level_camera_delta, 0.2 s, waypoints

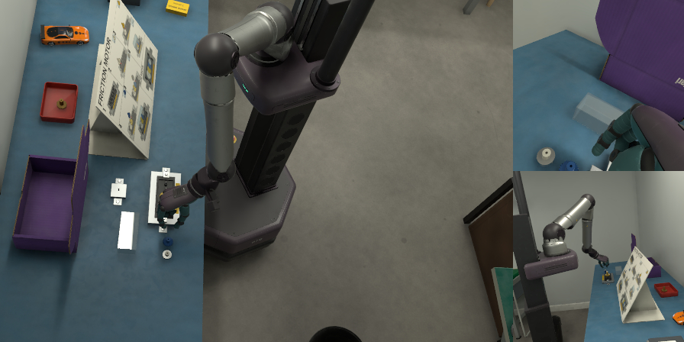R 88 1658 728, -1 95 -32, -99 -5 -10, 9, tips 15 30 124, 16 64 126, 6 43 74, -10 40 66, -21 39 59. Base. Camera 1730, 17 86 48, 98 -20 0

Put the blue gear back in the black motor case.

R503524483500499501499t500500500i500500500m500500500r500500500l500500499 B500500500
